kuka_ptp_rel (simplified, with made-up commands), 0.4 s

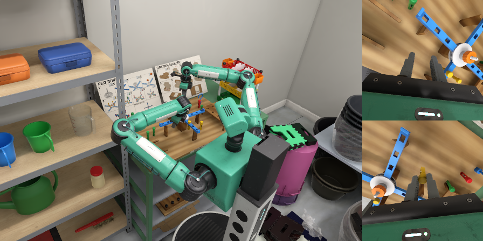R joints 123 42 -110 87 -67 94 12, 630 -273 181, 1 0 -100, 49 -87 1, 18. L joints 111 18 -86 114 -89 85 -63, 481 -49 157, 36 -15 -92, 27 -93 26, 33. Torso joints 454. Base. Camera -418 921 1166, 53 -60 -60, -71 -70 7

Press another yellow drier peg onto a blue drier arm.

R: PTP_REL {A1 2.68, A2 -5.65, A3 0.55, A4 1.64, A5 4.38, A6 -0.36, A7 13.83}
R: GRIP(0.0)
L: PTP_REL {A1 -1.32, A2 9.90, A3 0.08, A4 -3.46, A5 10.40, A6 5.23, A7 2.87}
